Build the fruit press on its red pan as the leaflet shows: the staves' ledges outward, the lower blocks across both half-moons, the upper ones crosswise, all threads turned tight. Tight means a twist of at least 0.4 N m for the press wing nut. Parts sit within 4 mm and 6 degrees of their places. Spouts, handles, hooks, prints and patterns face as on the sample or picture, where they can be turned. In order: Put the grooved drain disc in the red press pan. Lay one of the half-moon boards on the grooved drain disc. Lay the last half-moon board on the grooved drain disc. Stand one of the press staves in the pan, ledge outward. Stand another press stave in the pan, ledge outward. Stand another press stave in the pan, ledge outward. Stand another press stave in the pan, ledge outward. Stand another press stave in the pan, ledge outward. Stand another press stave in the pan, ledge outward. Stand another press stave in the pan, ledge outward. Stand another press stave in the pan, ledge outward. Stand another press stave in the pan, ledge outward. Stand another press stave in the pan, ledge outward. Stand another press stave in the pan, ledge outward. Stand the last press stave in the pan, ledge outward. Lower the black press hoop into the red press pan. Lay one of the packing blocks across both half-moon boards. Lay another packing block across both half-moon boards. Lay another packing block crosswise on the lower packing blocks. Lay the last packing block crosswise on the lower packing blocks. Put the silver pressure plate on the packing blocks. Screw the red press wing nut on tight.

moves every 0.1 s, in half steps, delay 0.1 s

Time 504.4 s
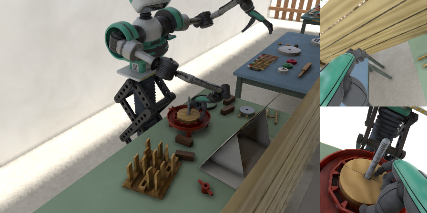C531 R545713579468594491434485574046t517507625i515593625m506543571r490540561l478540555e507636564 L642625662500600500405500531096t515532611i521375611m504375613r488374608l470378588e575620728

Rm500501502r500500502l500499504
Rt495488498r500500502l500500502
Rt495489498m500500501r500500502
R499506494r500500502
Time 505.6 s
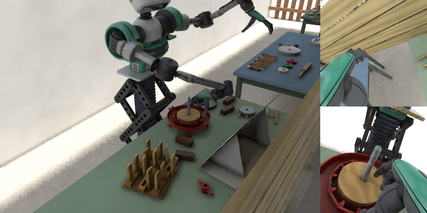C531 R548707578467594492435484574050t515502624i515591625m506543574r490540566l478539559e507637564 L642625661500600500405500531096t515532611i521375611m504375613r488374608l470378588e575620728

hold
hold
R498484498500504500500t500505500i500494500
R497464493500506500500t500511500i500489500
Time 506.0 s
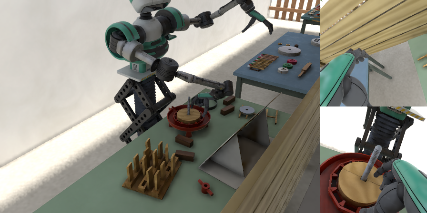C531 R548706578467594492435483574048t515503625i515590625m506543574r490540566l478539559e506637564 L642625661500600500405500531096t515532611i521375611m504375613r488374608l470378588e575620728

R494440487500510498500t500511500i500488500
R492422485500514498500t500510500i500495500
R491404480500520500500t500502500i500496500e467456440
R490398476502524500500t500502500e463456443
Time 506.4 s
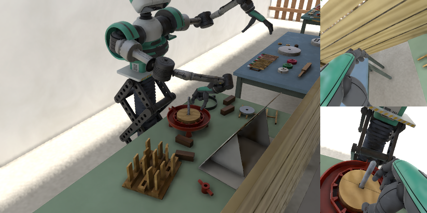C531 R547691575468594495443484580031t515515625i515579625m506543574r490540566l478539560e501630553 L642625661500600500405500531096t515532611i521375611m504375613r488374608l470378588e575620728

R487422469502536498500t500499500e449468441
R482456463501548496500t501509499i501490499m500500498r500501498l501500499e437484439
R477486454501556496500t501501500i500498500m500500499r500501500l501500500e425496439
R474502445501556496500i499501500m500500501e418502444
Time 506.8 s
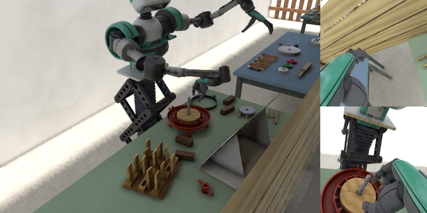C531 R544680568470595505470485594023t515519624i516572625m506543573r490541565l479539559e488626540 L642625661500600500405500531096t515532611i521375611m504375613r488374608l470378588e575620728

R473510441501558496500i499505500m500500501r500500501e413506451
R473510441499558496500t500499500e410502457
R471508441499558496500i500501500
R469508440499556496500
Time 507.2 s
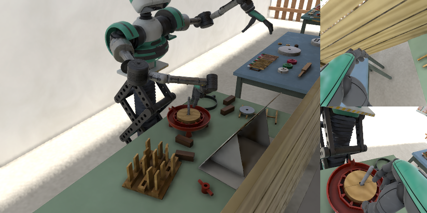C531 R538682557477596515510487599029t515516625i515577625m506543574r490541566l479539559e469626531 L642625661500600500405500531096t515532611i521375611m504375613r488374608l470378588e575621728

R471506439499556496500
R471508439496556497500
R471508441496558497500
R471506443496558497500e414486494
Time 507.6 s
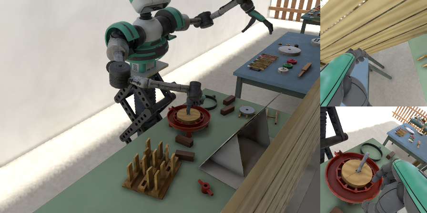C531 R533684544487597521548488587028t516517625i515577625m506543574r490541566l479539559e451626527 L642625661500600500405500532096t515532611i521375611m504375613r488374608l470378588e575621728

R469506440496556497500
R469506440496556497500
R469508442496556497500
R471508443496556499500
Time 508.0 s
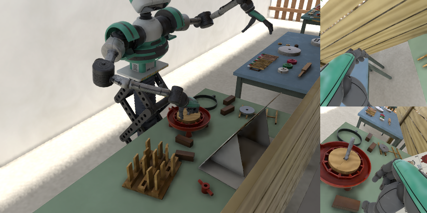C531 R528685534496598522576489564028t516517625i515577625m506543574r490541566l479539559e438623527 L642625661500600500405500532096t515532611i521375611m504375613r488374608l470378588e575620728

R471508443496558499500
R471508443496558501500
R471508443494556501500
R471508443494556501500
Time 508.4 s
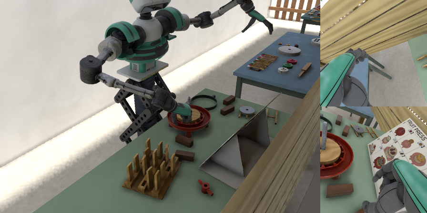C531 R521687520505598518597491524028t516517625i515577625m506543574r490541566l479539559e421620531 L642625661500600500405500531096t515532611i521375611m504375613r488374608l470378588e575620728

R471508443496556501500
R471506443496556501500
R471506443496558501500
R471508445495558503500
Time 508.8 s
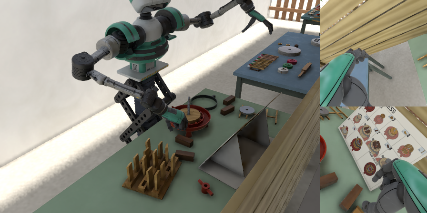C531 R515689508510599511598492484028t516517625i515577625m506543574r490541566l479539559e413617535 L642625661500600500405500531096t515532611i521375611m504375613r488374608l470378588e575620728

R472508445497558504500
R472508445497558504500
R472506445497558504500
R473506443497558506500
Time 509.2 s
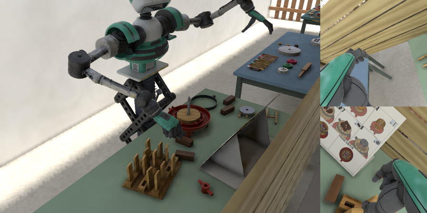C531 R510690498511599506587494450028t516517625i515577625m506543574r490541566l479539559e410616536 L642625661500600500405500531096t515532611i521375611m504375613r488374608l470378588e575620728

R473506441497558506500
R473508443497558504500
R473508443497558504500
R473506443499558504500
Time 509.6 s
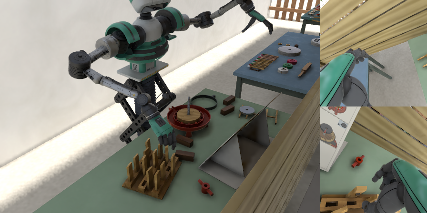C531 R504692484509600500556495417028t516517625i515577625m506543574r490541566l479539559e411617536 L642625661500600500405500531096t515532611i521375611m504375613r488374608l470378588e575620728

R475506443499558506500
R474508445499558506500e533504483
R476510447501558504500e539504482
R476508446501558504500e543510483
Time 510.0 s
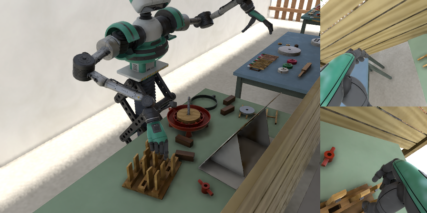C531 R498693472505600497518496402028t516517625i515577625m506543574r490541566l479539559e418618532 L642625661500600500405500531096t515532611i521375611m504375613r488374608l470378588e575620728

R476514449503558507500
R479514452501556504500
R482514459501552504500
R485516467501544504500
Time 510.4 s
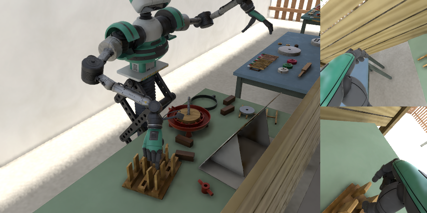C531 R494696462501600498478498402028t516517625i515577625m506543574r490541566l479539559e428622529 L642625661500600500405500531096t515532611i521375611m504375613r488374608l470378588e575620728

R489512478502532502500
R494508485502522502500
hold
R498502498500504500500
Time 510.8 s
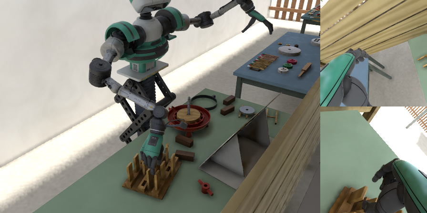C531 R492698459499600499462498408028t516517625i515577625m506543574r490541566l479539559e434624528 L642625661500600500405500531096t515532611i521375611m504375613r488374608l470378588e575620728

hold
hold
R502508502
R504518503
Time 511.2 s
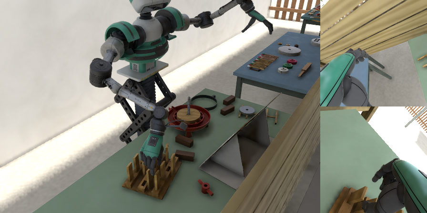C531 R492699459499600499461498408028t516517625i515577625m506543574r490541566l479539559e434624528 L642625661500600500405500531096t515532611i521375611m504375613r488374608l470378588e575620728

R504526501
R502528498498500500500
R500526500
R500520502
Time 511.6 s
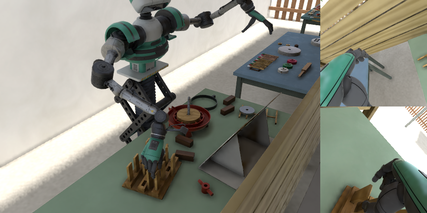C531 R492705459499600498461498408028t516517625i515577625m506543574r490541566l479539559e436626528 L642625661500600500405500531096t515532611i521375611m504375613r488374608l470378588e575620728

R500510500
hold
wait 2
Rt499505500i500495500
hold
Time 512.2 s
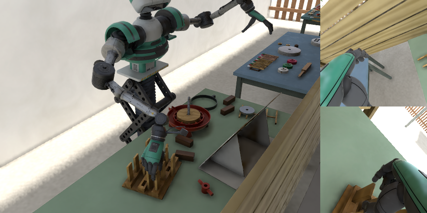C531 R493706459499600498461498408028t515517625i515577625m506543574r490541566l479539559e437627528 L642625661500600500405500531096t515532611i521375611m504375613r488374608l470378588e575620728

Rt500505500i500495500
Rt500505500i500495500
Rt500504500i500495500
Rt500504500i500495500
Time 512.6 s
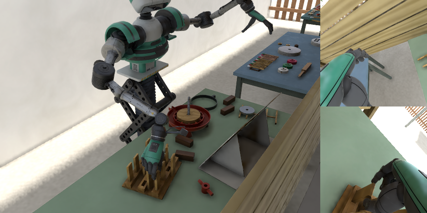C531 R492706459499600498461498408020t515522625i515571625m506543574r490541566l479539559e437627528 L642625661500600500405500531096t515532611i521375611m504375613r488374608l470378588e575620728

Rt500505500i500495500
Rt500505500i500498500
Rt501507498i501493498r500500499
Rt501514496i502485496m500500497r500500497l500500497
Rt502521493i503478493
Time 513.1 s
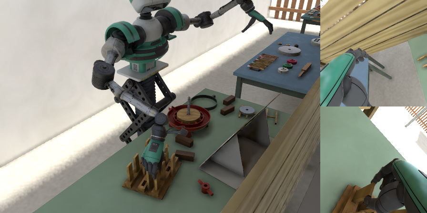C531 R492706459499600498461498408014t515526625i515568625m506543574r490540566l479539559e437627528 L642625661500600500405500531096t515532611i521375611m504375613r488374608l470378588e575620728

Rm500500497r500500497
R500490500t502521493i503479493m500500497r500500497l501500498
R500476500m500500497l501501498
R500458500m500500497r500500497l500501498
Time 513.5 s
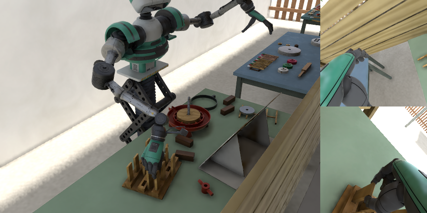C531 R492706459499600498461498408013t515527624i515567625m506543570r490540562l479540556e436627528 L642625661500600500405500531096t515532611i521375611m504375613r488374608l470378588e575620728

R500444500m500500497r500500497l500500498
R500434502e486472498
R501428504500498500500m500500497r500501497l500500498
R505418509500494500500
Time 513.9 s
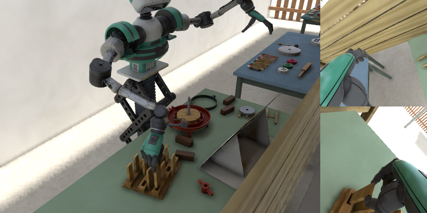C531 R493693459499600498461497408013t515527624i515567625m506544566r490540559l479540553e433621528 L642625661500600500405500531096t515532611i521375611m504375613r488374608l470378588e575620728

R508410515500488500500
R514410527500478502500m500501498r499501499l500501499
R522420540500466502500
R531442558500456500500
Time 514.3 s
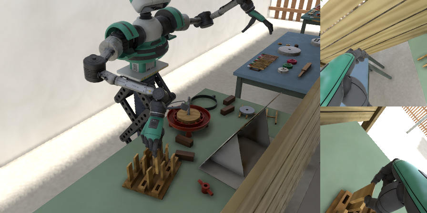C531 R495675463499600497472497404013t515527624i515567625m506544564r490542557l478541552e426617529 L642625661500600500405500531096t515532611i521375611m504375613r488374608l470378588e575620728

R539470573500448500500t501520494r500502499l500501499
R545492584498444500500
R546502589498444500500
R545502584500444500500
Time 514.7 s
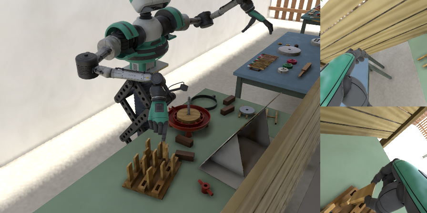C531 R503670478500600496509496401013t515527624i515567625m506545563r490543556l478542551e418615532 L642625661500600500405500531096t515532611i521375611m504375613r488374608l470378588e575620728

R538502575500442500500
R536504567500442498500
R532508562500442498500
R534512566500444498500
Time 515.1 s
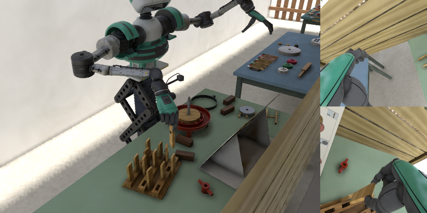C531 R512670494502600495548495413013t515527624i515567625m506545563r490543556l478542551e414615534 L642625661500600500405500531096t515532611i521375611m504375613r488374608l470378588e575620728

R537516573498444498500
R542516580500442498500
R543516582500442498500
R543514582500444498500
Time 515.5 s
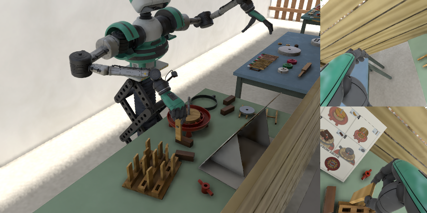C531 R518673507504600496576494435013t515527624i515567625m506545563r490543556l478542551e413615534 L642625661500600500405500531096t515532611i521375611m504375613r488374608l470378588e575620728

R543516584500444498500
R543516584500444498500e524504488
R543516584500442498500e533502485
R543512582500442498500
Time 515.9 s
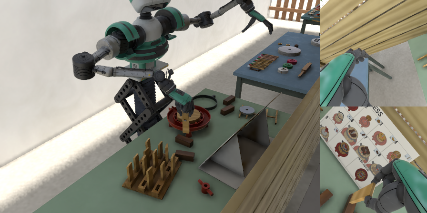C531 R527677525506600498595493471013t515527624i515567625m506545563r490543556l478542551e417617533 L642625661500600500405500531096t515532611i521375611m504375613r488374608l470378588e575620728

R541514582500444498500
R541514582502444498500
R541516582502442498500
R542518580502442498500
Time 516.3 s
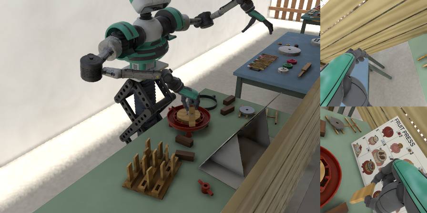C531 R537680544508600502598492516013t515527624i515567625m506545563r490543556l478542551e430619528 L642625661500600500405500531096t515532611i521375611m504375613r488374608l470378588e575621728

R540520579501444496500
R535520571501446496500
R529522559500452498500
R521520544502462500500
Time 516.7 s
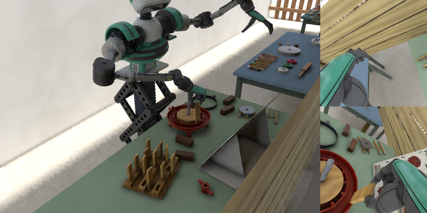C531 R545684560508600506584490553013t515527624i515567625m506545563r490543556l478542551e443624527 L642625661500600500405500531096t515532611i521375611m504375613r488374608l470378588e575621728

R514516529502472498500
R508508515500484498500
R501504506
hold
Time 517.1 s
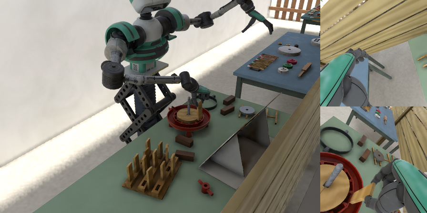C531 R548687565507599508574489566013t515527624i515567625m506545563r490543556l478542551e448627527 L642625661500600500405500531096t515532611i521375611m504375613r488374608l470378588e575621728

hold
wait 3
R500500498
hold
hold
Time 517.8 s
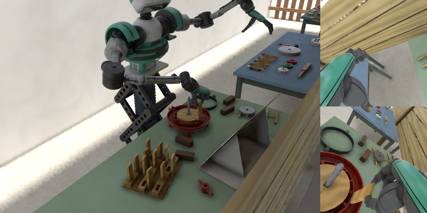C531 R548687565507599508574490566013t515527624i515567625m506545563r490543556l478542551e448627527 L642625661500600500405500531096t515532611i521375611m504375613r488374608l470378588e575621728

hold
R495504503
R493510507502500498500
R490514509e492500501
R490512509503500496500e492500501
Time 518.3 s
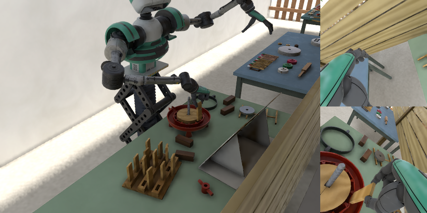C531 R547689566507599509574489566013t515527624i515567625m506545563r490543556l478542551e447627527 L642625661500600500405500531096t515532611i521375611m504375613r488374608l470378588e575621728

R495512505e494502501
R498512502e498502500
R498506498e500502500
R496504497
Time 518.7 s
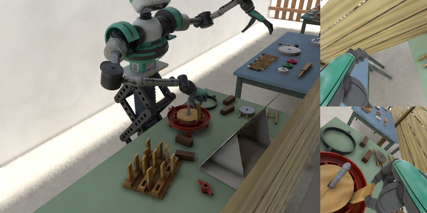C531 R546691567509599509574487566013t515527624i515567625m506545563r490543556l478542551e446627528 L642625661500600500405500531096t515532611i521375611m504375613r488374608l470378588e575621728

R494500497
R494500497
R496504497
R502506500500500502500
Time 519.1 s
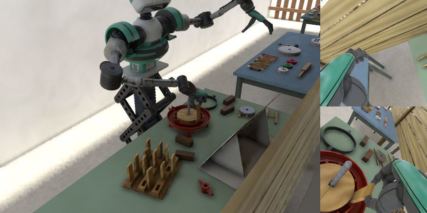C531 R545692566509599510574487566013t515527624i515567625m506545563r490543556l478542551e445628528 L642625661500600500405500531096t515532611i521375611m504375613r488374608l470378588e575621728

R508506501497500504500
R512504502495500505500
R512504502493500507500
R512502504493500507500
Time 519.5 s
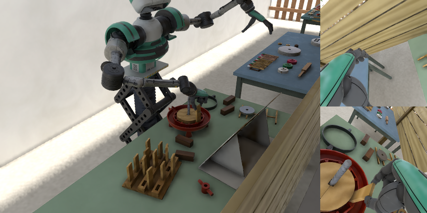C531 R547693566506600508574490566013t515527624i515567625m506545563r490543556l478542551e449628528 L642625661500600500405500531096t515532611i521375611m504375613r488374608l470378588e575621728

R508504503495500505500
R503508507497500504500
R501510508497500504500
R501510508495500503500
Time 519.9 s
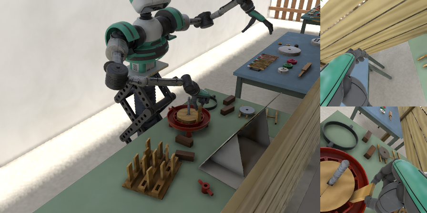C531 R548695567503600504574495567013t515527624i515567625m506545563r490543556l478542551e452628528 L642625661500600500405500531096t515532611i521375611m504375613r488374608l470378588e575621728

R499506506
hold
hold
hold
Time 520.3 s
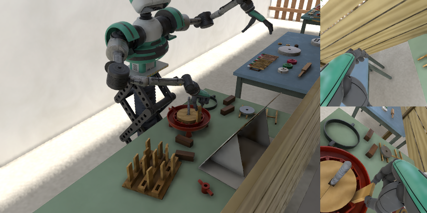C531 R548695568501600503574497567013t515527624i515567625m506545563r490543556l478542551e453628528 L642625661500600500405500531096t515532611i521375611m504375613r488374608l470378588e575621728

Rt501515496i503483495
Rt500505499i501494499
Rt500499500i500501500
Rt500499500
Rt500498500i500502500
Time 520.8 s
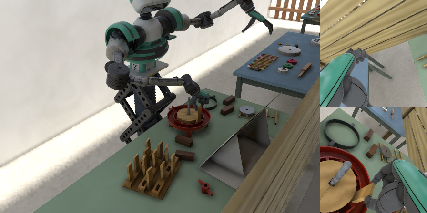C531 R548695568501600503574497567016t514525624i515569625m506545563r490543556l478542551e453628528 L642625661500600500405500531096t515532611i521375611m504375613r488374608l470378588e575621728

Rt500498500i500502500
Rt500494500i500505500m500500502r500499501l500499501
Rt501492500i500507500m500499506r500499502l500500503
Rm500498507r500498506l500499504
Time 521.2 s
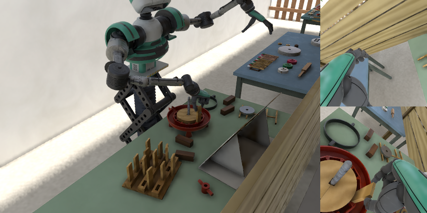C531 R548696568501600503574497567022t514522624i515572625m506544564r490543556l478542551e453628528 L642625661500600500405500531096t515532611i521375611m504375613r488374608l470378588e575621728

Rm500499507r500499504l501498506
Rt500499500m500500505r500498506
Rm500501504r500499505l500499502
R500498500l500500502
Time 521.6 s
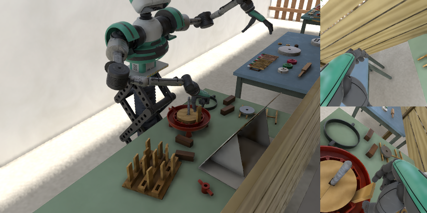C531 R548696568501600503574497567028t515517624i515577625m506543573r490540564l478540558e453628528 L642625661500600500405500531096t515532611i521375611m504375613r488374608l470378588e575621728

R500484500r500500502
R500468500r500500501
R498450500
R493442495
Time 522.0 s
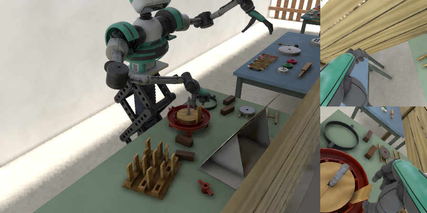C531 R548690568502600503574497567028t515517624i515577625m506544574r490540566l478540559e452626527 L642625661500600500405500531096t515532611i521375611m504375613r488374608l470378588e575621728

R474456473502496502500l501499501
R452480448500494502500e448484498
R434500431500492500500e431488501
R427508423500490500500e428492505
